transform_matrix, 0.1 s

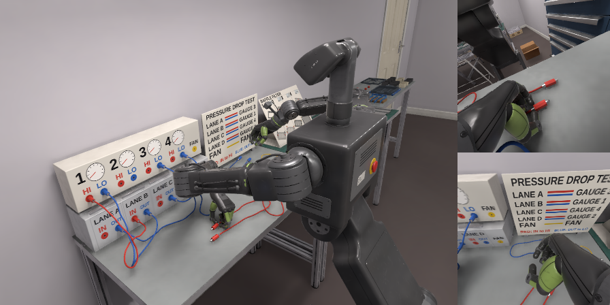R 475 -208 188, 12 57 -81, 94 -33 -9, 4, tips 17 33 107, 18 61 108, 6 43 74, -10 40 66, -22 39 59. L 395 128 -4, 1 31 -95, 100 -1 0, 4, tips 18 -33 106, 18 -61 108, 6 -44 74, -10 -40 66, -22 -39 59. Base. Camera -299 785 738, 62 -66 -42, -75 -66 -6
right matrix: 0.325 0.938 0.122 0.475 0.749 -0.334 0.572 -0.208 0.577 -0.095 -0.811 0.188; gripper: 0.004; thumb: 0.017 0.033 0.107; index: 0.018 0.061 0.108; middle: 0.006 0.043 0.074; ring: -0.010 0.040 0.066; little: -0.022 0.039 0.059
left matrix: 0.006 1.000 0.005 0.395 0.950 -0.008 0.311 0.128 0.311 0.003 -0.950 -0.004; gripper: 0.004; thumb: 0.018 -0.033 0.106; index: 0.018 -0.061 0.108; middle: 0.006 -0.044 0.074; ring: -0.010 -0.040 0.066; little: -0.022 -0.039 0.059
base: 0.000 0.000 0.000

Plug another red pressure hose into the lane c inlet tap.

right matrix: 0.325 0.938 0.122 0.475 0.749 -0.334 0.572 -0.207 0.577 -0.095 -0.811 0.188; middle: 0.006 0.043 0.075; little: -0.021 0.039 0.059
left matrix: 0.007 1.000 0.006 0.396 0.950 -0.008 0.312 0.129 0.312 0.003 -0.950 -0.006; gripper: 0.000; thumb: 0.018 -0.037 0.107; index: 0.019 -0.056 0.108; middle: 0.006 -0.044 0.075; ring: -0.010 -0.041 0.065; little: -0.021 -0.039 0.059
